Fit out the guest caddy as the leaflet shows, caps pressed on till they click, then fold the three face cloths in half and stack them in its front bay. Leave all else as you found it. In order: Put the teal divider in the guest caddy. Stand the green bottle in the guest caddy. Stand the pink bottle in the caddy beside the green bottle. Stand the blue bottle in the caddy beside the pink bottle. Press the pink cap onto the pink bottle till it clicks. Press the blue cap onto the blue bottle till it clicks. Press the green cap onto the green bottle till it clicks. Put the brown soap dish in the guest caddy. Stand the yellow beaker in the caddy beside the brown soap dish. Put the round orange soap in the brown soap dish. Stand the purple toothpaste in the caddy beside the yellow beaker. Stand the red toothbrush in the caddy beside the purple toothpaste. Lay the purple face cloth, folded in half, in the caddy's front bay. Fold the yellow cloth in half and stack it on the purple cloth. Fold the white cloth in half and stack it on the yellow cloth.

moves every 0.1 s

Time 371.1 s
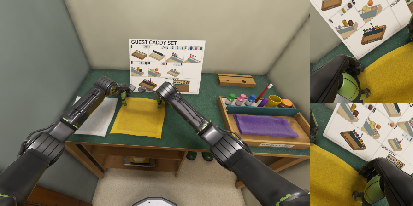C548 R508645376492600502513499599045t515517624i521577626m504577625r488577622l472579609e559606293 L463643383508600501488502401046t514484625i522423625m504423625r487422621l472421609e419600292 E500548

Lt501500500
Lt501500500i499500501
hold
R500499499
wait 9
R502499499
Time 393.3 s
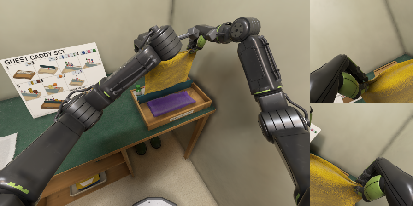C548 R540576396470590532460458581002t515530624i521548625m504546625r488547621l472549609e587581302 L498572377494590544541542419002t516471624i523455624m504453626r487453622l472451609e449578310 E500548

R499516505497500499500 L499518505497500498500
R499516506497500498500 L499518506497500499500
R499516505497500498500 L499518505497500499500
R500515504497501498500 L499518504497501498500
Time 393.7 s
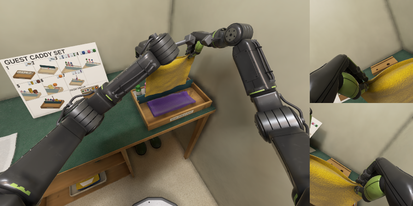C548 R540584399472592527459463583002t515530624i521548625m504546625r488547621l472549609e585582302 L498581380496592539542537417002t516471624i523455624m504453626r487453622l472451609e450581309 E500548

R499514503 L499516503
R498512503498500499500 L498513503498500499500
R499512502498500499500 L498513502
R499510502498500499500 L498513502498500499500
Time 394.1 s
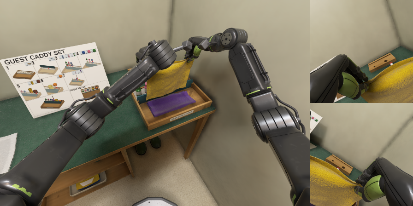C548 R540590400474593524459466585002t515530624i521547625m504546625r488547621l472549609e584582303 L498588381497593537542534416002t516471624i523455624m504453626r487453622l472451609e449584307 E500548

R499511501498500499500 L498512501498500499500
R498510501499500499500 L498511501498500499500
R498509501499500499500 L498509501499500499500e498502499
R499506500499500499500 L499506500e498500500
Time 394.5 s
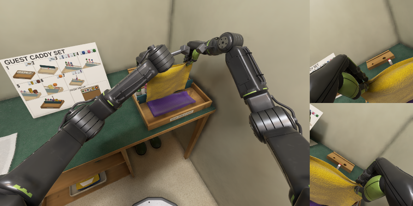C548 R540595401475594522458469585002t515530624i521547625m504546625r488547621l472549609e582583303 L498593382499594534542532415002t516471624i523455624m504453626r487453622l472451609e449586307 E500548

R499502499 L499502499
hold
L498499499
L498499499499500500500
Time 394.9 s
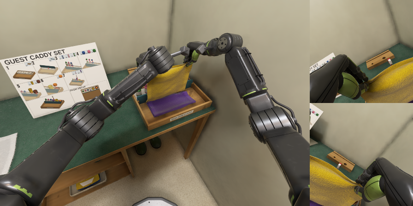C548 R540595401475594522458469585002t515530624i521547625m504546625r488547621l472549609e582583303 L498593382499594534542532415002t516471624i523455624m504453626r487453622l472451609e449586307 E500548

hold
hold
R499498499
hold
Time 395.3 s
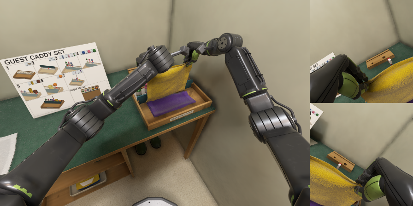C548 R540595401475594522458469585002t515530624i521547625m504546625r488547621l472549609e582583303 L498593382499594533542531415002t516471624i523455624m504453626r487453622l472451609e449586307 E500548

hold
hold
hold
R499498498
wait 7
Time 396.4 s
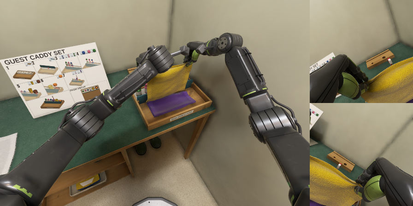C548 R540595401475594522458469585002t515530624i521547625m504546625r488547621l472549609e582583303 L498593382499594533542531415002t516471624i523455624m504453626r487453622l472451609e449586307 E500548

R499501499 L499501498
R499504498499500500500 L499504498
R499506497 L500506497499500499500
R500505496499499499500 L500506496
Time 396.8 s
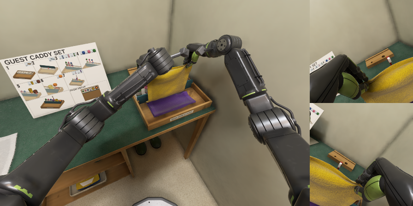C548 R540598400475595521458470586002t515530624i521547625m504546625r488547621l472549609e582584302 L498595382499595533543530415002t516471624i523455624m504453626r487453622l472451609e449587306 E500548

R502505494499499499500 L501506494499500499500
R502505492499500499500 L502505492
R503505490 L503505490499500500500
R503505489499500500500 L503505489499500500500
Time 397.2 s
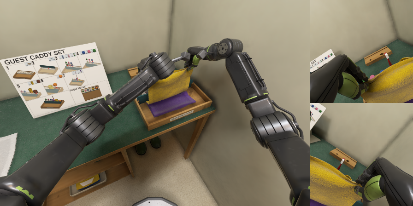C548 R541600398476595520457472586002t515530624i521547625m504546625r488547621l472549609e584586301 L499598379500595532543529414002t516471624i523455624m504453626r487453622l472451609e449589305 E500548

R504506489 L504506489
R504508488499500500500 L504508488499500499500
R504510487 L504511487
R504512486499500499500 L504513486499500500500
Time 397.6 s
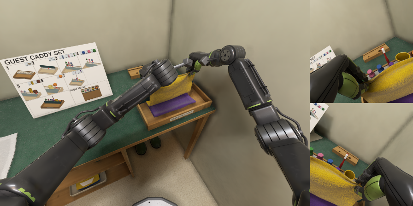C548 R544605392476595518457473586002t515530624i521547625m504546625r488547621l472549609e588590297 L502603374501595530543527414002t516471624i523455624m504453626r487453622l472451609e449593303 E500548

R505513485 L505513485
R505513485 L505513485
R505513486 L505513485
R505513486499500500500 L504513486499500500500
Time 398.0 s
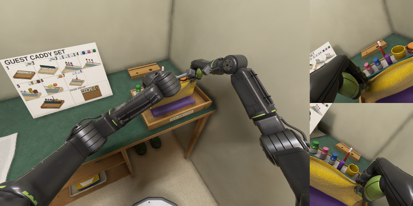C548 R546610387477596518457473586002t515530624i521547625m504546625r488547621l472549609e592595292 L504608368500595530543527414002t516471624i523455624m504453626r487453622l472451609e450597300 E500548

R504513485 L504513485
R504513485 L504513485e499507495
R505513485 L504513485
R505513486499500499500 L504513486499500499500
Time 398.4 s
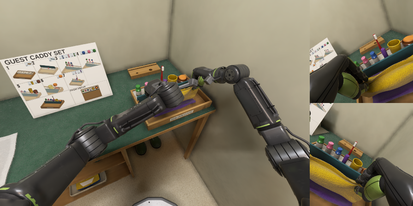C548 R548617380477596517457474587002t515529624i521547625m504546625r488547621l472549609e595599286 L506615362501596529543526414002t516471624i523455624m504453626r487453622l472451609e450601298 E500548

R505513486 L505514486
R504513486 L505513486
R505513485 L505513485
R505512486 L504512486499500500500
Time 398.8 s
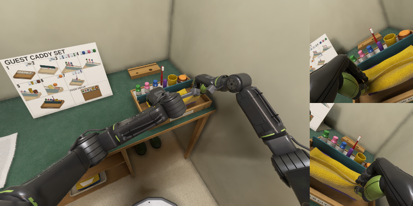C548 R551623375477596516457475587002t515529624i521547625m504546625r488547621l472549609e599602280 L509621356501596528543525413002t516471624i523455624m504453626r487453622l472451609e450605295 E500548

R503510488499500500500 L503511488
R502507491 L502507491
R501503495 L501504495
hold
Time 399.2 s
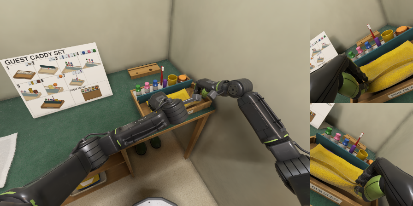C548 R552626372477596515457476587002t515529624i521547625m504546625r488547621l472549609e600603276 L510624353501596528543524413002t516471624i523455624m504453626r487453622l472451609e451607293 E500548

L499499499
hold
L498498499
R497498502 L497498502
R495497506 L495498506
R494497510499500499500 L493497509
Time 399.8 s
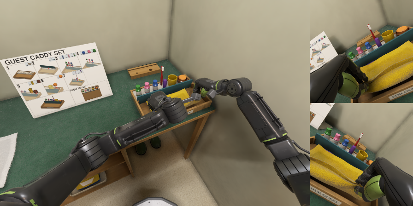C548 R551626373477596515457476587002t515529624i521547625m504546625r488547621l472549609e599603278 L509624355501596527543524413002t516471624i523455624m504453626r487453622l472451609e450607293 E500548

R493498511 L492497511499500499500
R492499512499500499500 L492499512
R493501512499500499500 L493501512498500499500
R494503511499500499500 L493503511498500499500e496495505
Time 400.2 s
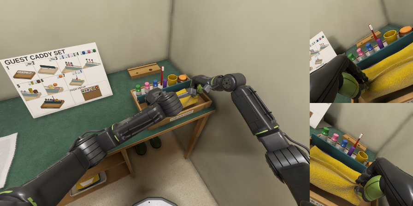C548 R549626379478597513457478588002t515529624i521547624m504546625r488547621l472549609e595602283 L507624360502597525544522413002t516471624i523456624m504453626r487453622l472451609e449606294 E500548

R494505510498500499500 L493505510498500499500
R494506509498500499500 L494507509498500499500
R495506508498500499500 L495507507498500499500
R496507506 L496507506499500499500
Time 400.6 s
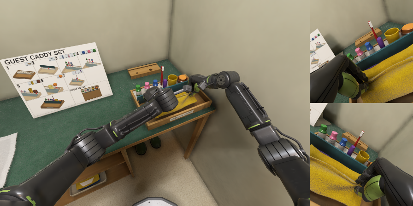C548 R547629383480597510456482588002t515529624i521547624m504546625r488547621l472549609e591600287 L505627364504597522544518412002t516471624i523456624m504453626r487453622l472451609e448604295 E500548

R497507504499500499500 L496507504499500499500
R498506503499500499500t502521493 L497507503498500499500
R497505503499500499500 L497505502
R498503501499500499500 L498502501
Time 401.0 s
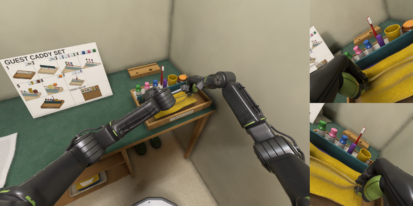C548 R546632385480598509456483588002t515529624i521547624m504546625r488547621l472549609e588600289 L504630366504598520544516412002t516471624i523456624m504453626r487453622l472451609e448605295 E500548

R499500500
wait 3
L499499499
hold
R499499500499500499500 L499500500499500499500
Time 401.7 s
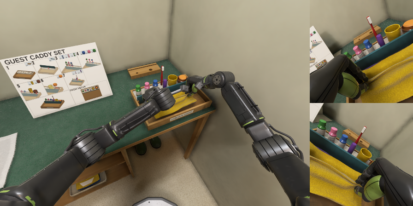C548 R546633385481598508456484588002t515529624i521547624m504546625r488547621l472549609e588600290 L503630366505598520544516412002t516471624i523456624m504453626r487453622l472451609e448605295 E500548

R499499501499501499500 L499500501498501499500
R498500501498501498500 L499500501498501499500
R498501501498501498500 L498500501498501499500
R498502502498501498500 L498501501498502499500
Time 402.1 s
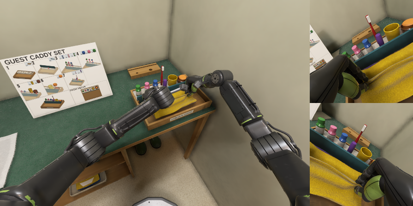C548 R546633386483598505457488589002t515529624i521547624m504546625r488547621l472549609e587599291 L504631367506598517543513411002t516471624i523456624m504454625r487453622l472451609e448604295 E500548

R498503502498501498500 L498501502498502499500
R498505501498501498500 L498503502498501499500
R499508500498500498500 L498505501497500500500
R499510500499500498500 L499508500
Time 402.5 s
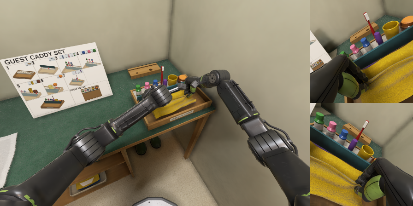C548 R545636387486599502458492590002t515529624i521547624m504546625r488547621l472549609e585598293 L503633368507599513542509410002t516471624i523456624m504454625r487453622l472451609e448604295 E500548

R499509500499500498500 L499508500498500500500
R499509499 L499509499498500499500
R499507499499500499500 L499508499498500499500
R499504499499500499500 L498508499498500500500
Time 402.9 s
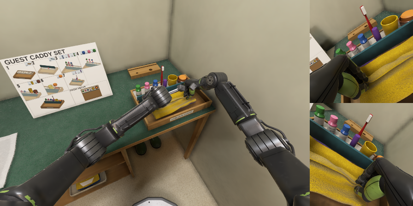C548 R545641387488599501457494590002t515529624i521547624m504545625r488547621l472549609e583599293 L503637368508599510542506410002t516471624i523456624m504454625r487453622l472451609e449605295 E500548

L498506500
hold
L499501499
hold
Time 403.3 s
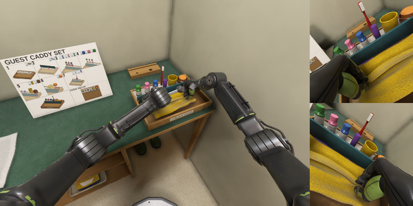C548 R545641387488599500457495590002t515529624i521547624m504545625r488547621l472549609e583598294 L503639368508599509542505409002t516471624i523456624m504454625r487453622l472451609e449605294 E500548

hold
Rt502520494m501496498 Lt501479494i497507497r500499500
Rt501513496i500499499m500504500r499508502l498507501 L498499500t500487496i498500499m500496499r500492501l498494501
R499499500t500498499i501517502m500521502r499520502l498516502 Lt500501500i499482503m500479503r498480502l498484502
R498499501t500488500i500526501m500528501r498529500l500527500 L498499501t499512500i500472502m500475500r499475501l500472500
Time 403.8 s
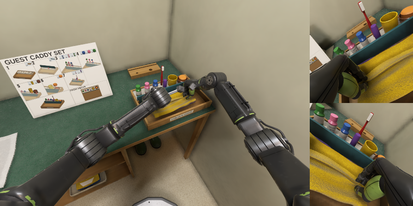C548 R545641387488599500457495590010t516530623i521555626m504556626r487559623l470560611e583598294 L503639368507599509542505409009t516470624i522448626m503443627r486441623l470441611e449605295 E500548

Rt499485501i500525501m500524501r500522499 L498499501t500515500i500470500m501475499r500477500l501479499
R498499500t499484500i499516499m501516498r501512499 L498499501t499516500i499480499m501482497r502488499
R498499500t500489500i500508499m501514498r501505499l501507499 L498499501t500511499m501491499r502493499l501493499
L499499501t499508500m500498501
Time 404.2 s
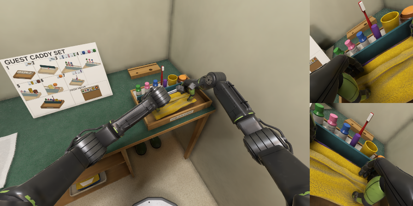C548 R545641388488599500457495590048t515515624i521576625m505579624r487577621l472579609e582598294 L502639369507599509542505409049t515486624i521423625m505421624r488423622l472422609e449605295 E500548

R498499500t500494500i500504500m500509500r500502500 L499499501
R498499501t500496500m500504500 Lt499502500
Rt500505500i500499500m499502501r500497500l500497500 L498499501t500494500i500502500r500505500l500505500
R498499500t500512499i500496500m499498501 L498499501t501488500i500504500
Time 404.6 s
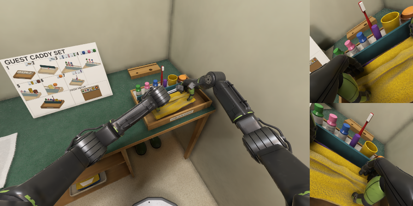C548 R545641388488599500457495590050t515515624i521577625m504584624r487576621l472579609e582598295 L502639370507599509542505409048t515487624i521424625m504423626r488424622l472423609e449604295 E500548

R499499500t501519498i500492499m499495501 L498499501t501486499i500505499m500501499
R499499500t501519497i500491499m500494500 L498499501r500502500l500502500
R498499500t501511498m500495500r500498500l500497500 L498499501t500496500i500502500m500502500r500503500l500503500
R498499501t500502500m500496500r500496500l500495500 Lm500502500
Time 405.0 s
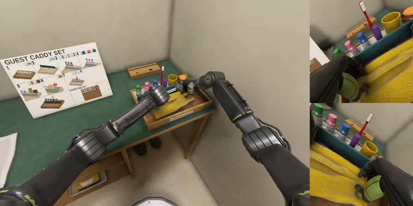C548 R544641389488599500457495590024t516533622i521567624m504578625r487574621l472576609e581597295 L502639371507599509542505409035t516476623i521428625m504424625r488428622l472427609e449604295 E500548

Rt499497501m500497500r500495500l500494500 L498499501t499502501r500503500
R499498500t499495502i500501501r500495500 Lm500502500r500503500l500502500
Rt499496501 L498499501l500502500
R499499500t500496501l500498500 L499499500
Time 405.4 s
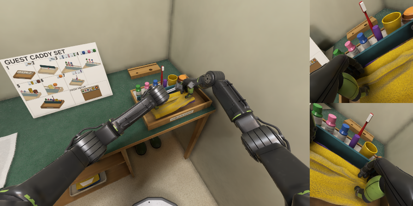C548 R544641389488599500457495590028t515529623i521568625m504576625r487568621l472571609e581597296 L501639371507599509542505409035t515478624i521428625m504426625r488432622l472429609e449604295 E500548

Rr500498500 Ll500502500
Rm500499501
Rt499498501 Lr500501500
Ri500501500
R499499498l500499500
hold
R499498498r500499500 L499498499t500501500
